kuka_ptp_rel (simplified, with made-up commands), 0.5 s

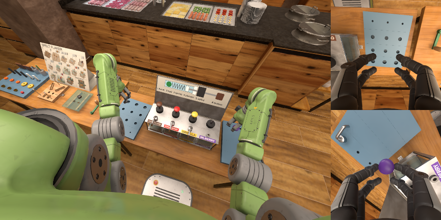R joints 9 -8 73 39 132 131 -16, 528 -271 175, 1 -1 -100, -76 65 -1, 32, tips 19 -22 147, 18 25 147, -18 17 145, -18 -19 146. L joints 28 -3 75 40 122 145 2, 486 415 230, 0 0 -100, 4 100 0, 44, tips 18 30 146, 18 -30 147, -18 -30 147, -18 30 147. Torso joints 783. Base. Camera 101 20 836, 52 16 -84, 28 -96 0

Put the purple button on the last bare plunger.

R: PTP_REL {A1 -12.48, A2 6.17, A3 -0.58, A4 1.34, A5 -9.89, A6 13.49, A7 44.47}
R: GRIP(16.5)
R: SET_thumb({thumb_x 0.1, thumb_y 2.6, thumb_z -1.0})
R: SET_index({index_x 1.0, index_y -2.7, index_z -1.2})
R: SET_middle({middle_x 0.0, middle_y -2.4, middle_z -0.7})
R: SET_ring({ring_x 0.0, ring_y 2.7, ring_z -1.1})
L: PTP_REL {A1 -0.03, A2 -0.09, A3 0.23, A4 -0.06, A5 -0.13, A6 0.15, A7 -0.09}
